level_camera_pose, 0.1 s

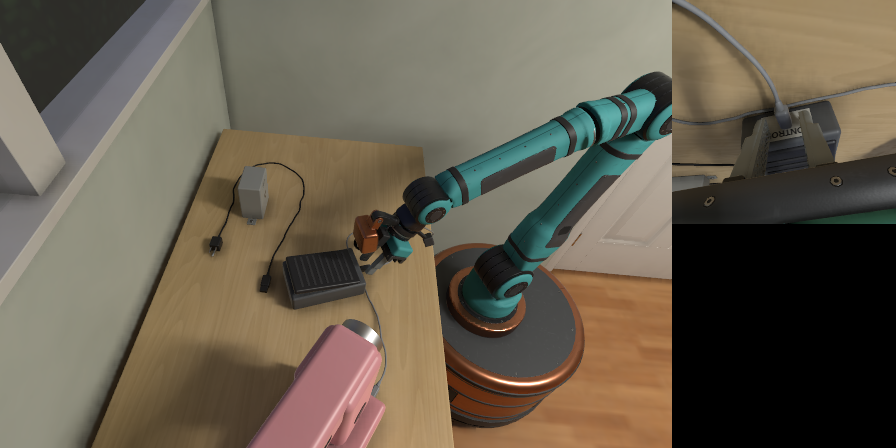R 129 835 610, -48 87 -14, 29 0 -96, 32. Base. Camera 879, 4 75 66, 100 -6 0
R532709403452587486529500404032 B500500500

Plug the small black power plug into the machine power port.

R535700404455588484534500406032
